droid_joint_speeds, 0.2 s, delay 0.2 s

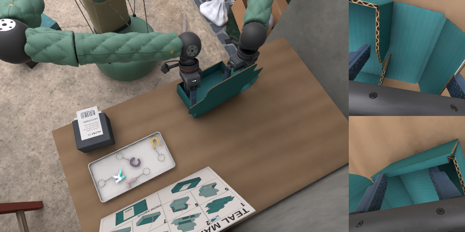R joints 105 31 -107 99 71 -80 2, 882 -96 59, 45 -21 -87, -81 30 -50, 67. L joints 100 34 -102 87 95 -77 46, 904 138 30, 11 -6 -99, 10 99 -5, 110. Torso joints 450. Base. Camera 1122 -373 849, -25 21 -94, 59 81 2

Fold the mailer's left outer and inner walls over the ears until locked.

[0.00, 0.00, 0.00, 0.00, 0.01, 0.00, -0.01, 0.40, 0.00, -0.05, 0.01, -0.01, 0.00, -0.01, 0.04, 0.00, -0.006, 0.000, 0.000, 0.00]
